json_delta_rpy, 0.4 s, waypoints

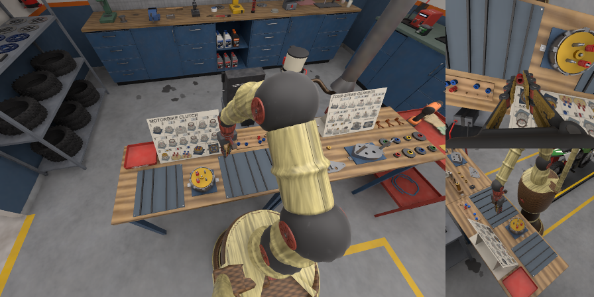R 530 58 149, 1 0 -100, -24 97 -1, 16. Base. Camera 47 178 926, 55 -11 -83, -20 -98 0

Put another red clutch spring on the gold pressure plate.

{"arm": {"position": {"x": -102.0, "y": 127.4, "z": 8.8}, "rotation": {"roll": 0.5, "pitch": 0.4, "yaw": 3.1}, "grip": 0.06}}
